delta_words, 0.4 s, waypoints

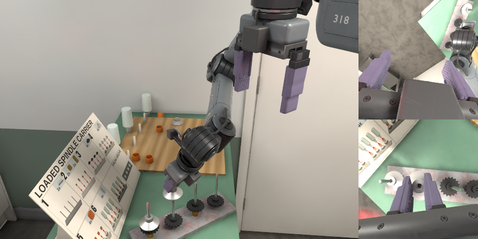R -29 564 659, -36 87 35, 69 0 72, 22. L 139 200 460, 0 100 0, -54 0 84, 94. Base. Camera 738, -1 47 88, 100 1 0

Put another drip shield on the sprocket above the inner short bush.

R right 1 down 42 close 11 B500500500
